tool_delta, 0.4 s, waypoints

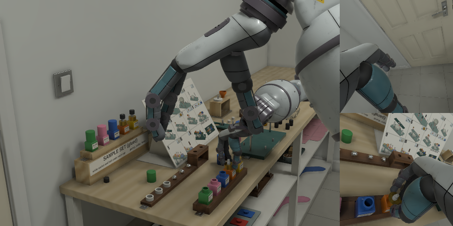R 199 649 1389, 0 100 0, -45 0 89, 23, tips 18 35 153, 35 82 155, 8 75 153. L 50 215 595, 0 100 0, 100 0 -3, 119, tips 21 14 152, 30 -130 154, 6 -130 154. Base. Camera 733, -1 31 95, 100 3 0

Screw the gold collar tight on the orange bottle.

R501500500500500500518t502493500i499506499m501515500 L500500500 B500500500
